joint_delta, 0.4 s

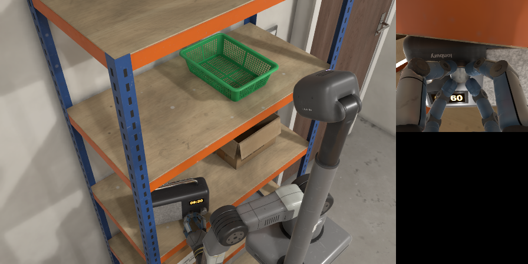R joints -72 81 94 -83 91 133, 328 222 1002, 91 -42 2, 27 62 74, 19, tips 0 -18 121, 14 0 120, 0 15 120, -18 0 121. Torso joints 388. Camera -319 734 2252, 55 -46 -70, -65 -76 -1

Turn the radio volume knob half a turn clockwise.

R484495504517492444522t500490502i513500503m500512503r489500502
